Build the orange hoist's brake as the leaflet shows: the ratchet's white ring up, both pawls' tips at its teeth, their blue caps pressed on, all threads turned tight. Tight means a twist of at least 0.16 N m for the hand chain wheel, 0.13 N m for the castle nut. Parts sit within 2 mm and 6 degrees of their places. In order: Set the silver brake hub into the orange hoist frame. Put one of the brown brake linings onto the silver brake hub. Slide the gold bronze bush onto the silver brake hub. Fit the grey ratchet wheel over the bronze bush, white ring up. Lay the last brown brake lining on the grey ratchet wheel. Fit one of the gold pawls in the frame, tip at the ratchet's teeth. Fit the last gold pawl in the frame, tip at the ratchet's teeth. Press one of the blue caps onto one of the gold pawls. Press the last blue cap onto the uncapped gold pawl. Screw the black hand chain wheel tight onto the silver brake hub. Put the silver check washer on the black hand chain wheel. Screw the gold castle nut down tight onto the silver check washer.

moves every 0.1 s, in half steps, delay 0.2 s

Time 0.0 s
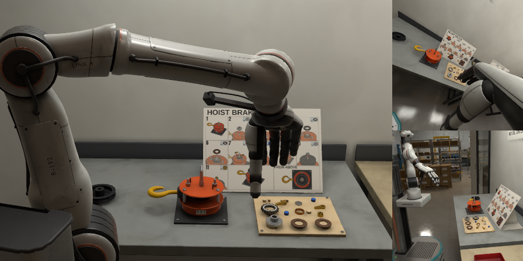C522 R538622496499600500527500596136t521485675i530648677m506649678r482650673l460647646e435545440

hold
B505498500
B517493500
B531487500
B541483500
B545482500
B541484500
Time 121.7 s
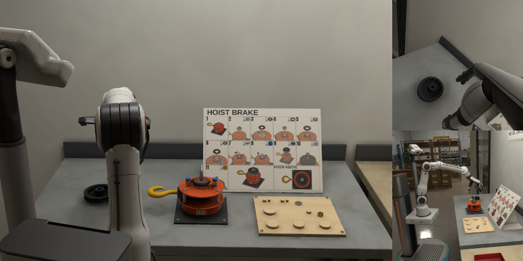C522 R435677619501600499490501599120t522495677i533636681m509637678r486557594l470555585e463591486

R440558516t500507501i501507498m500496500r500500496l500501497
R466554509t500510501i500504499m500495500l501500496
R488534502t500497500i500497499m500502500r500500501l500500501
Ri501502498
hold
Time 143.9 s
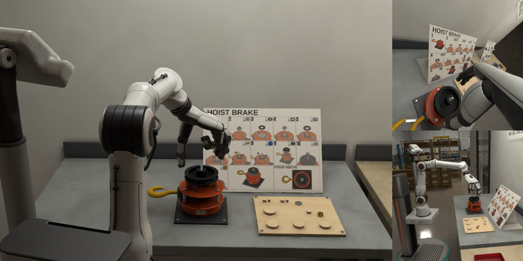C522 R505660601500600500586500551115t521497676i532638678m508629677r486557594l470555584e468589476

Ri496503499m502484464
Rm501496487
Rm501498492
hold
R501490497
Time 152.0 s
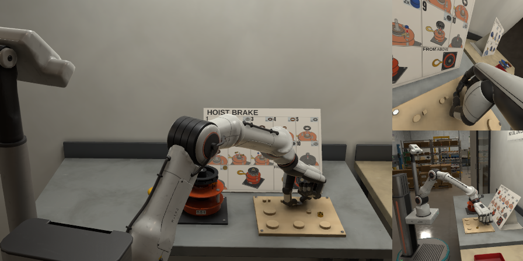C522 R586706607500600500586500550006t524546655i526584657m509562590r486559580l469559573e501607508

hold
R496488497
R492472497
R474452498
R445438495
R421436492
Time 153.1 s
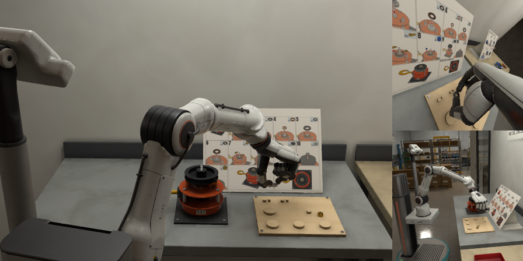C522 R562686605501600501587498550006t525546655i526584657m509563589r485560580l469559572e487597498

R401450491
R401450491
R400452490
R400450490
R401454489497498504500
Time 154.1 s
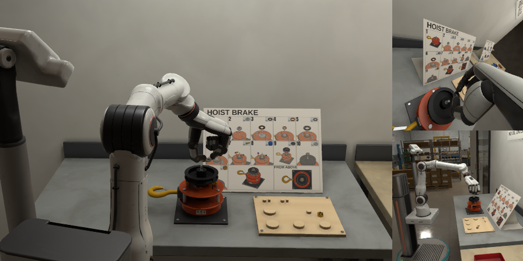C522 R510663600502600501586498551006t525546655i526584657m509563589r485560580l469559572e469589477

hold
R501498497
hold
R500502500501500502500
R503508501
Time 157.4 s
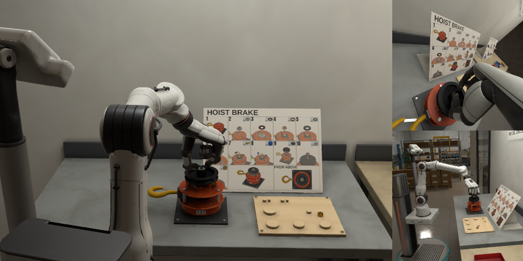C522 R506669600500600500586500551012t525543656i525589657m509563589r486560580l468559572e468589477

R573478484500494500500m500498510r500496506l501498507
R590512482500492500500i499500500m499500508r500499508l501499504
R597530483500490500500m499501506r500500506
R599532482502490499500m500500503r500501505l500500502
R598532480501492497500m500500502r500500503
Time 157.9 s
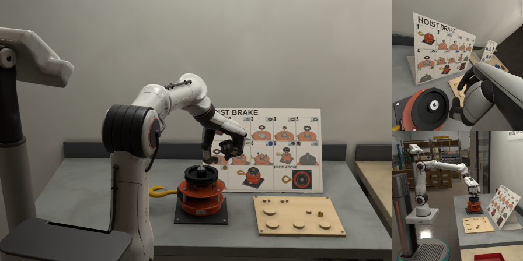C522 R524664597499600499583501555012t524543655i525590656m509561602r486557590l469557579e470589476

R596532481501492497500m500500502l500500502
R594532482504490498500r500500501l501500502
R594530482504490498500l501500502
R596532481501492497500l501500502
R596532481501492497500l500499502
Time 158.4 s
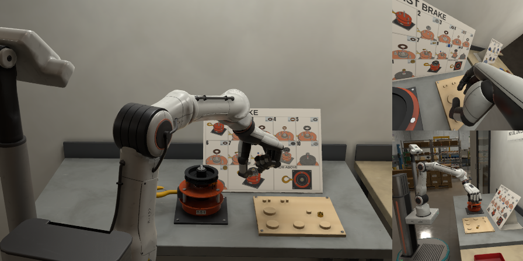C522 R550673593499600499577501563012t524543655i525590657m509561605r486557594l469557582e475590480

R596532481503492496500l500499501
R594532480503492496500
R594532480501490497500
R596534481502490499500
R593540483502492499500
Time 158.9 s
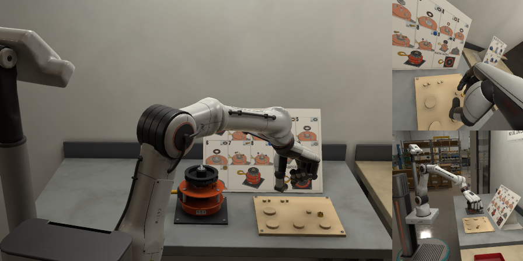C522 R576682588499600499571501570012t524543655i525590657m509561605r486557594l469556584e487593487

R582546484501492497500
R557550488503494496500
R532550492504496498500
R512532496
R501510497
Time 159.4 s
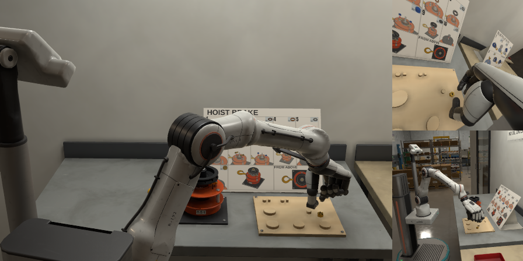C522 R597694584499600500565501576012t524543655i525590657m509561605r486557594l469556584e502600493

hold
R497498499
hold
hold
R496496500
hold
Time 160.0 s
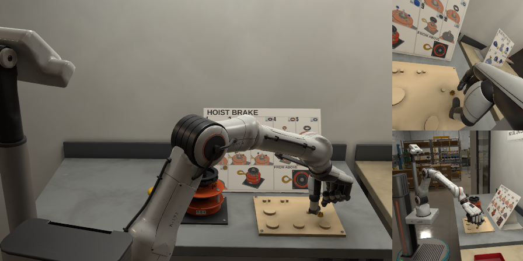C522 R598697584500600500565500576012t524543655i525590657m509561605r486557594l469556584e504601494

hold
hold
R504512512
R509528522
R508536519
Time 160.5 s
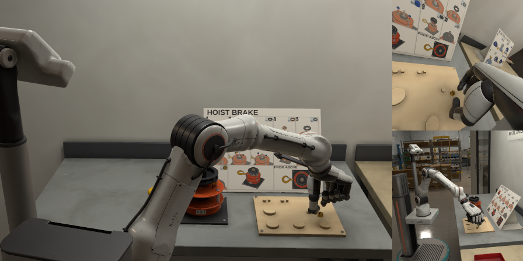C522 R598697584500600500565500576012t524543655i525590657m509561605r486557594l469556584e503601494

R504530507
R500514500
R499504498
hold
Rt500503500i500497500
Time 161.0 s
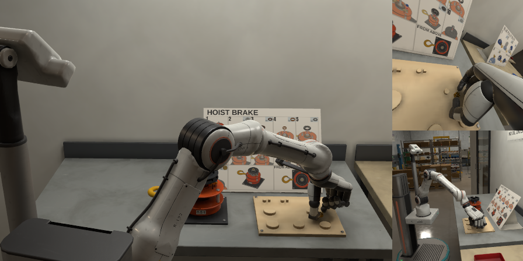C522 R599705588500600500565500576012t524543655i525590657m509561605r486557594l469556584e507605497

Rt500505500i501495500
Ri501495500
Rt500503500i501495500
Rt500502500i500495500
Rt500502500i500495500
Rt500499499i500499499
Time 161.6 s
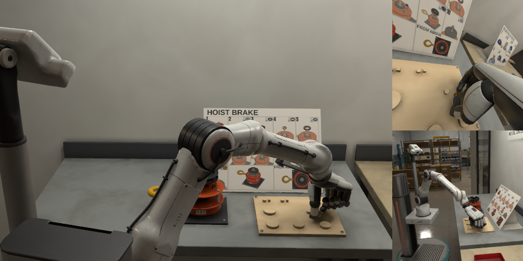C522 R600705588500600500565500576004t524548655i526584657m509561605r486557594l469556584e507605497

Rt500502498i500497497m500501498r500500499l501500499
Rt501505497i501495496m500500495r500500496l501501496
Rt501507497i501494497
Rm500500495r500500496l501501496
Ri501494498m500500495r500500496l501501497
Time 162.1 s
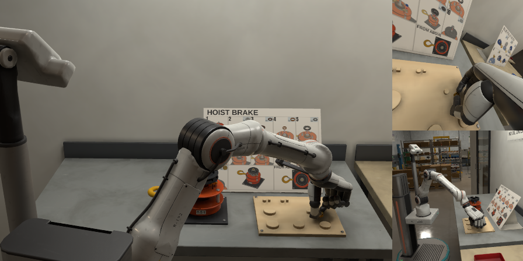C522 R600705588500600500565500576002t525549654i526582655m509562602r486557591l470556581e507605497

Rm500500496r500500496l501501497
Rt501507498m500500496r500501496l500501497
Ri501493498m500500496r500501496l500501497
R497494499m500500496r500501496l500501497
R493480499500498500500i501493497m500501496r499501496l500501497
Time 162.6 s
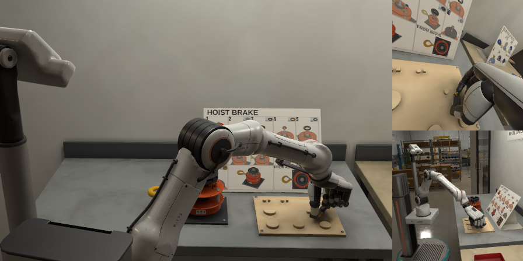C522 R600705588500600500565500576001t525549654i526582656m509562595r486558585l470558576e507605497

R484462499499494498500
R457444504499484498500m500502498r499502498
R429440510500474500500
R410444514500470500500
R400450512499468503500r500502499
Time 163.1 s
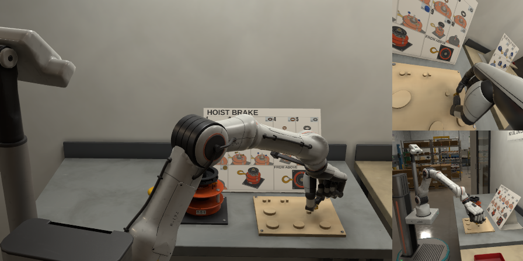C522 R593696589501600500558500581002t525549655i526581657m509564589r486559580l469559573e504602495

R396454512499466503500
R397456514499466503500
R397458514499468503500
R397456514499468503500
R394456513500468504500
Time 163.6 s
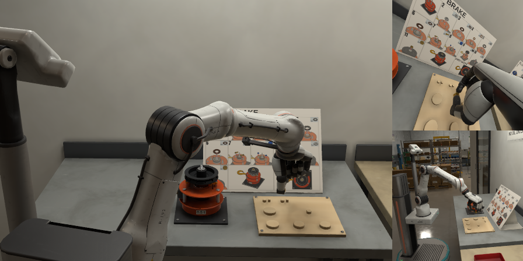C522 R567683593502600500531500595003t525549655i526581657m509564589r486561579l469559573e491595488

R398456513500468504500
R397458514499468503500
R397456514499468503500
R397456514499468503500
R398458513500468504500
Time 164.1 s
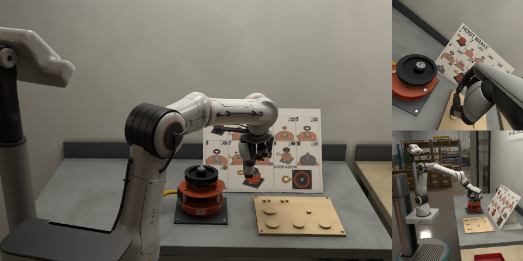C522 R538672597502600500502500600003t525549655i526581657m509564589r486561579l469559573e481591482

R397460514500466504500
R398468513499468503500
R417490510499476503500
R441510508499484503500
R471514504500492504500
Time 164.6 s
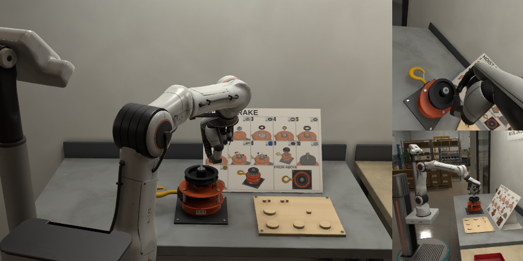C522 R511662601502600500472500596003t525549655i526581657m509564589r486561579l469559573e475590479

R489506501500496504500
hold
R501498497
hold
hold
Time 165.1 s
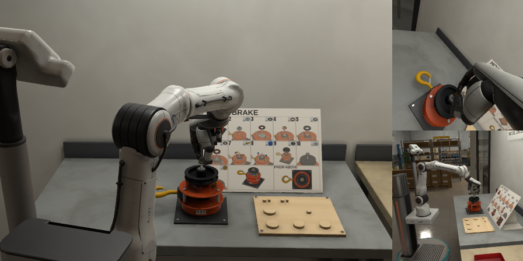C522 R505664602500600500467500594003t525549655i526581657m509564589r486561579l469559573e475590480

R501498497
R503500496
hold
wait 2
R499502498
R498508496
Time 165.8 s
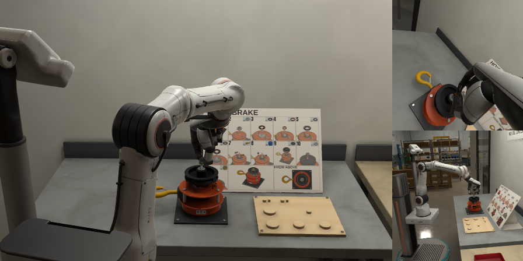C522 R506664601500600500467500594003t525549655i526581657m509564589r486561579l469559573e475590480

R498516496
R499518498500502500500
R500512500500512500500
R501504497500520500500
R501504497500524500500
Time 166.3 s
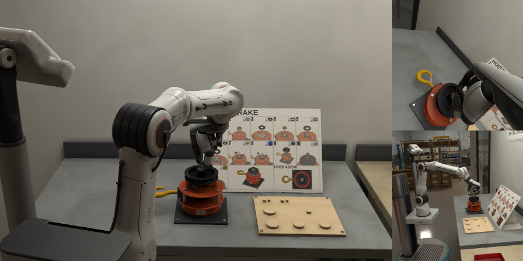C522 R505668601499600500469500595003t525549654i526581657m509564589r486561579l469559573e475590480

R501504497500526500500
R501504497501526497500
R501504497501524497500
R501504497500516500500
hold
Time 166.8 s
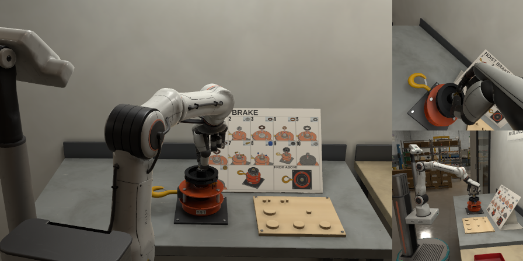C522 R505668601500600500491500600003t525549654i526582657m509564589r486561579l469559573e472589476

hold
Rt500505498i501495498
Rt500502499i500498499
Rt500499500i500501500
Rt500498500
Rt500497500i500502500
Rt500497500i500503500
hold
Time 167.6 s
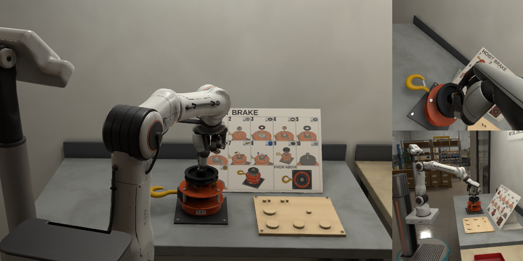C522 R506668601500600500496500600004t524548654i526582656m509564589r486561579l469559573e471589474

Rt500501500
R500498500i499502500m500498507r500498506l501497504
R499498507m500499508r500498505l501496505
R496500514m500500508r500497509l501498507
R481500512t500501500m500499507
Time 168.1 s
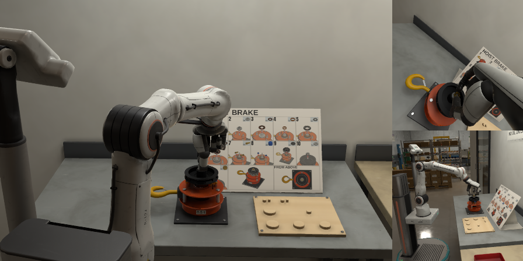C522 R506668601500600500496500600007t524546654i525586657m509563591r486560581l469558574e471589474

R469500505l500500504
R475500482t501506499i500499500m500500503r500500502
R494498458t501505499
R519498467t500501500m500500502r500500502l501500502
R537498492t500499500m500500502r500500502
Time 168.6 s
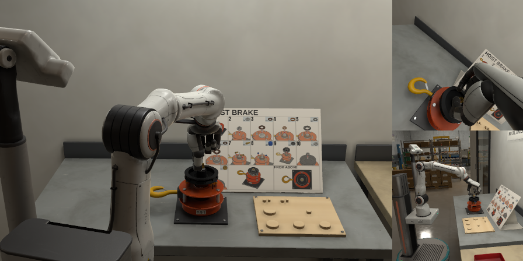C522 R501669602500600500496500600007t524546655i525587657m509561602r486557590l469556582e470589473

R546500501r500500502
R555500501
R536504517i500495498
R508502537i501495498
R481500528i500499499m499500501l500500501
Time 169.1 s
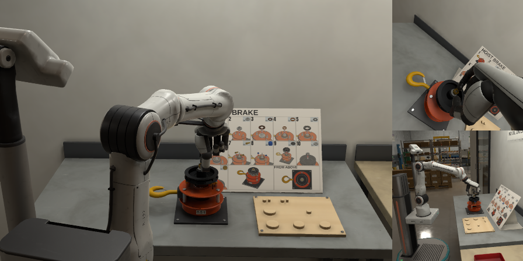C522 R509668599500600500496500600008t524547654i525590658m509562604r486557593l470556584e471589473

R464498505
R453496497i500501500m500500501
R452498498t504504499
R469498480t505507498
R494498458t503506499
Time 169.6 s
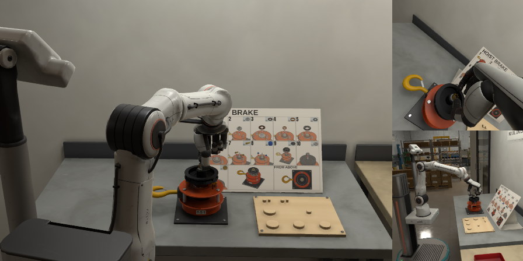C522 R505669603500600500496500600012t521541656i525586656m509562605r486557593l470556585e472589476

R520498469t500501500
R537498492
R546500501t499499500
R554500499t499499500i499498500
R533504516i500495499
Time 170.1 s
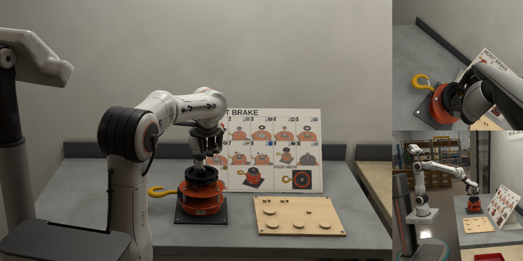C522 R503668598499600501496499600006t525548654i526589656m509562605r486557593l470556585e470588471

R506502537i500495499
R481500528i500499500
R464498505
R453496497
R453498497t505504499
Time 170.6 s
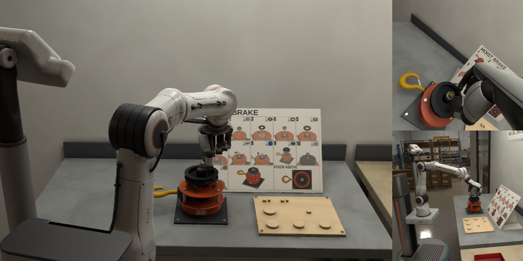C522 R509669604500600499496501600007t523545655i525586656m509562605r486557593l470556585e473589478

R469500480t505507498
R494498458t503506498
R519498467t500501500
R537498492
R546500501
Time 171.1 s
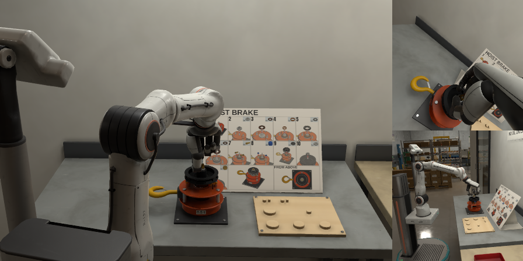C522 R501669599500600500496500600005t525548654i525587657m509562605r486557593l470556585e469588471

R555500498t499499500
R535504515i500495498
R506502537i500495498
R479500529i500499500
R463498506
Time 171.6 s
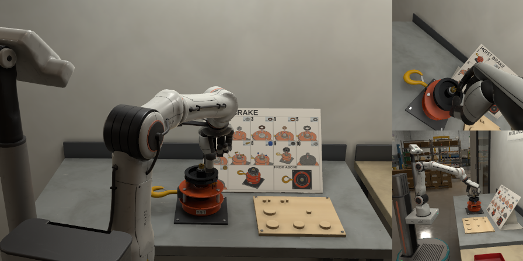C522 R511669600500600500496500600006t524547655i525587657m509562605r486557593l470556585e472589475

R453496497
R453498497t504504499
R471500479t505507498
R495500460t503506498
R520498469t500501500
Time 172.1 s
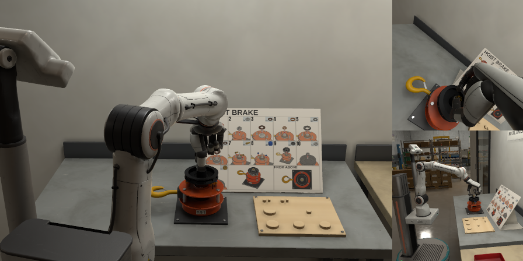C522 R502669603500600500496500600010t523543656i525587657m509562605r486557593l470556585e471589475

R537498492
R546500501
R556500495t499499500
R536502490i500495498
Ri501495498
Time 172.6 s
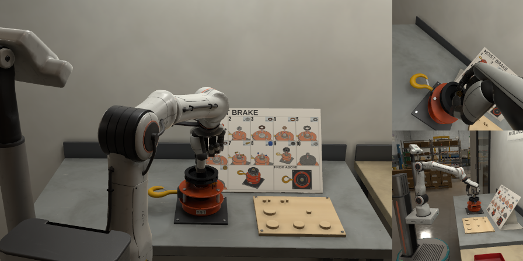C522 R506669599500600500495500600008t525548655i525591658m509562605r486557593l470556585e470588472

Ri500499499
R500498500
R500498504
R499498523
R495500541
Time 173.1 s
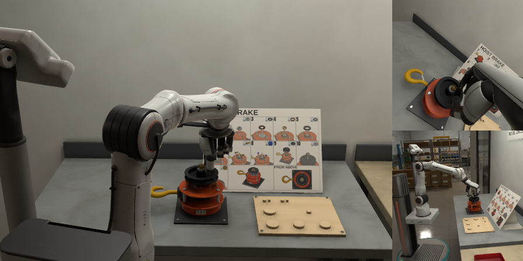C522 R511669598500600500496500600006t524547655i525586656m509562605r486557593l470556585e471589473

R479502529
R464498505
R454496495t503501500
R451498497t508503499
R469500480t507507498
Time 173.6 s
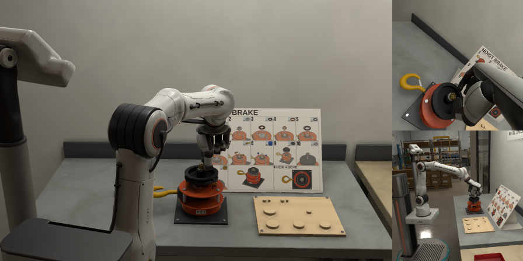C522 R508669604500600500496500600009t518544655i525587656m509562605r486557593l470556585e473589477

R494500458t504506498
R521498466t500501500
R537498489t498499500
R546502501
R555502501t499499500
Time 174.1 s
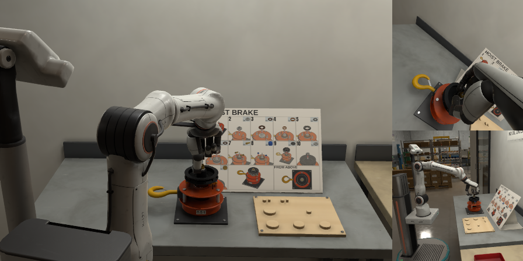C522 R502669598500600501496499600005t527548654i525587656m509562605r486557593l470556585e469588471

R536502517i500495499
R506500537
R480500526
R464500505
R453496497
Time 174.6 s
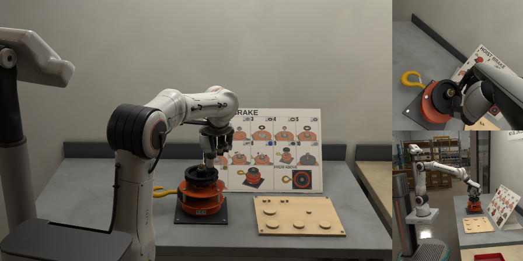C522 R510669603499600500496500600006t525546654i525587657m509562605r486557593l470556585e473589478

R453498497t504505499i500501500
R471500479t505508498i500501500
R494500458i500499500
R519498467t500501500i500499500
R537498492t499499501
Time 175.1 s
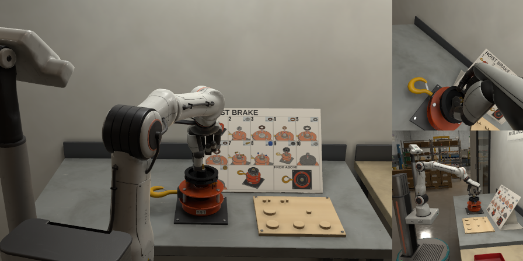C522 R501669602500600500496500600006t525547655i525587657m509562605r486557593l470556585e470589474

R546500501
R555500501
R534502518
R506502537i500496499
R480500526
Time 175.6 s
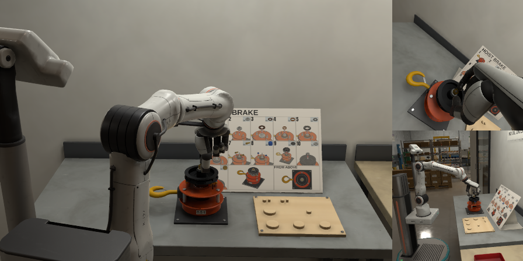C522 R509669599500600500496500600007t525547655i525589658m509562605r486557593l470556585e471589474

R464500505i500500499
R453496497t502501499
R452498498t505504498i500501500
R469498480t505507497
R494500458t503506498i500500501
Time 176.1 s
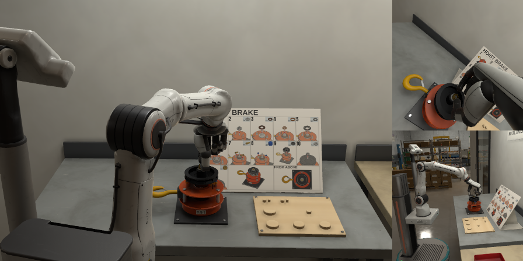C522 R505669603500600500496500600012t520541657i525587656m509562605r486557593l470556585e472589476

R519498467t500501500
R537498492t499499501
R546500501
R554500499i499498499
R533502516i500494498
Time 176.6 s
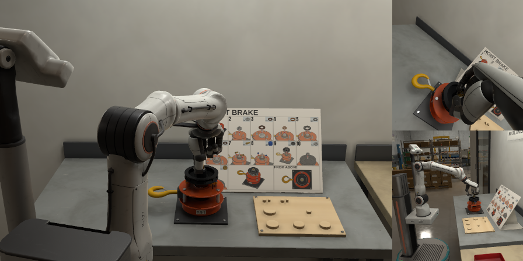C522 R503669598499600501496499600006t525548654i526588657m509562605r486557593l470556585e470588471

R506500537i500495498
R479500529i500499500
R464500505
R455498496t502502499
R452498498
